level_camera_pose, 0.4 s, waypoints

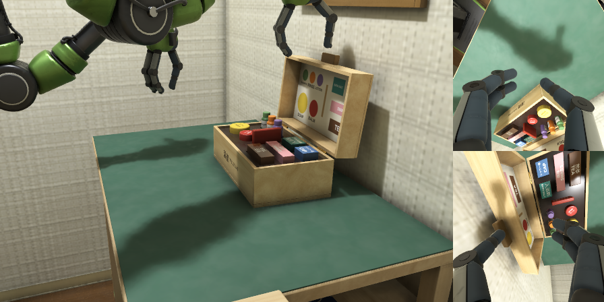R 177 94 944, 16 99 4, -98 17 -10, 75, tips 0 -47 146, 12 45 147, -12 45 147. L -159 206 1065, 0 100 0, 58 0 82, 36, tips 0 27 145, 12 -26 146, -12 -26 146. Base. Camera 397, 0 34 94, 100 0 0
R544524486516599504402517490075t500500500i500500500m500500500 L460551516500600500558500582036t500500500i500500500m500500500 B500500500

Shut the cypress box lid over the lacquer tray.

R550525489516599505404517478075i500501500 L460551516500600500558500582037
